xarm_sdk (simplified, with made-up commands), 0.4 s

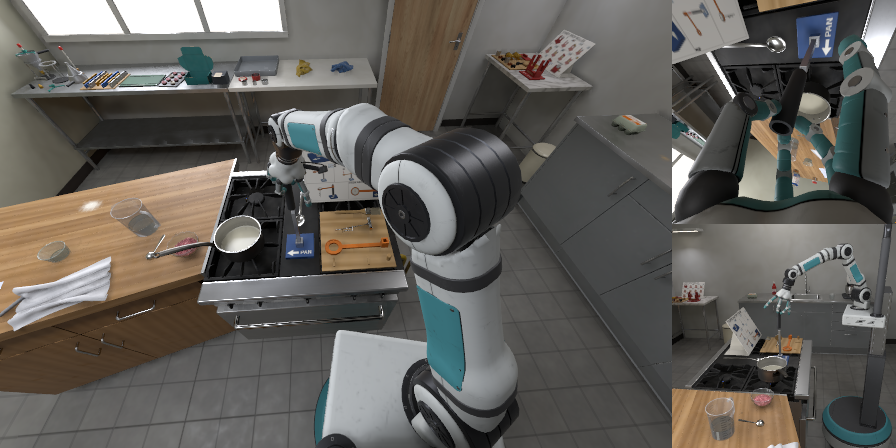R 559 431 381, 27 24 -93, -65 76 0, 23, tips 0 -19 146, 90 -29 145, 12 16 146, -11 16 146, -89 -29 145. Base. Head 8 52. Camera 16 200 908, 61 8 -79, 14 -99 0
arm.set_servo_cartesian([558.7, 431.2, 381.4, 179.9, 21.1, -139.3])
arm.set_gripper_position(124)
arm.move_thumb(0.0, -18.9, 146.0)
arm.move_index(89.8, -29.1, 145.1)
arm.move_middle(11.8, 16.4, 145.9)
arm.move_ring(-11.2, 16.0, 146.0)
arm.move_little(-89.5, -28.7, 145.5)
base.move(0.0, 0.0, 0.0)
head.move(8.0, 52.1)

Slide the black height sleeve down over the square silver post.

arm.set_servo_cartesian([559.8, 430.0, 373.8, 180.0, 19.2, -139.3])
arm.set_gripper_position(46)
arm.move_thumb(0.0, -2.1, 136.3)
arm.move_index(89.5, -28.9, 145.2)
arm.move_middle(2.4, 3.9, 137.3)
arm.move_ring(-3.0, 1.2, 137.0)
arm.move_little(-89.2, -28.5, 145.6)
base.move(0.0, 0.2, 0.0)
head.move(7.8, 52.1)
